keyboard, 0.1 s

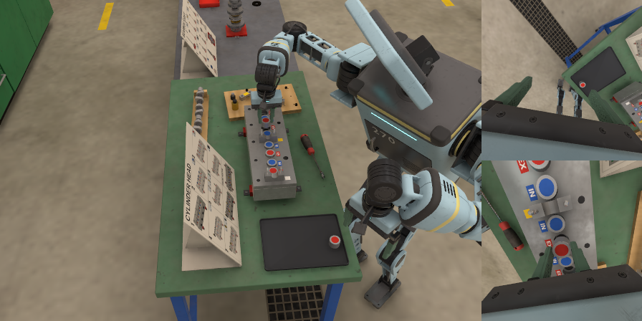R 56 1079 1246, -1 100 0, -100 -1 -6, 34. L 273 890 584, 0 100 0, -63 0 78, 110. Base. Camera 1229, -3 72 69, 100 4 0

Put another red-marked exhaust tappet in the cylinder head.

R> f2 x34
